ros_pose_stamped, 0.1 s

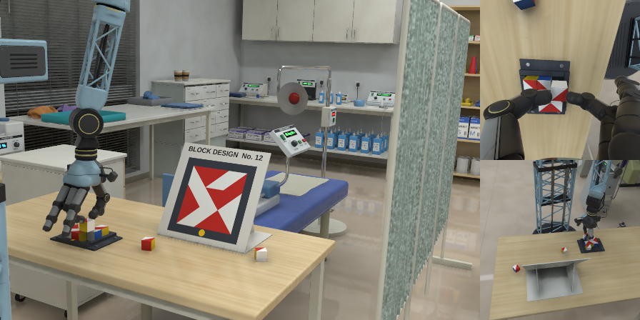R 497 -11 76, -2 1 -100, -97 24 2, 22, tips 0 -26 158, 30 106 171, 0 20 160, -30 113 167. Camera -815 -767 559, 95 23 -20, 24 -97 3
pose: {position: {x: 0.4974, y: -0.0111, z: 0.0760}, orientation: {x: 0.617, y: -0.787, z: -0.010, w: 0.005}}
gripper: {position: 0.0220}
thumb: {thumb_x: 0.0000, thumb_y: -0.0255, thumb_z: 0.1583}
index: {index_x: 0.0303, index_y: 0.1057, index_z: 0.1706}
middle: {middle_x: 0.0000, middle_y: 0.0198, middle_z: 0.1601}
ring: {ring_x: -0.0303, ring_y: 0.1132, ring_z: 0.1667}

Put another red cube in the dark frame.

pose: {position: {x: 0.4981, y: -0.0102, z: 0.0728}, orientation: {x: 0.620, y: -0.785, z: -0.008, w: 0.005}}
gripper: {position: 0.0069}
thumb: {thumb_x: 0.0000, thumb_y: -0.0224, thumb_z: 0.1571}
index: {index_x: 0.0303, index_y: 0.1054, index_z: 0.1708}
middle: {middle_x: 0.0000, middle_y: 0.0150, middle_z: 0.1581}
ring: {ring_x: -0.0303, ring_y: 0.1131, ring_z: 0.1669}
